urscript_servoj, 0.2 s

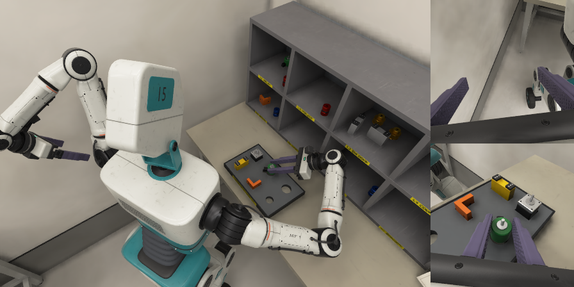R joints 41 54 -33 86 119 -93 -79, 433 -216 891, -17 81 -56, 98 21 0, 37. L joints 159 14 26 125 31 101 15, -2 401 1101, 53 2 -85, 4 -100 0, 128. Torso joints 297. Camera -202 -383 1847, 51 36 -78, 53 -85 -5
servoj([0.7160, 0.9499, -0.5783, 1.5016, 2.0708, -1.6252, -1.3867]) # right
rq_move(182) # right
servoj([2.7749, 0.2454, 0.4567, 2.1900, 0.5361, 1.7623, 0.2533]) # left
rq_move(0) # left
set_torso([0.297])

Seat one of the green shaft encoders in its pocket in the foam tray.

servoj([0.7069, 0.9459, -0.5802, 1.5002, 2.0656, -1.6182, -1.3944]) # right
rq_move(255) # right
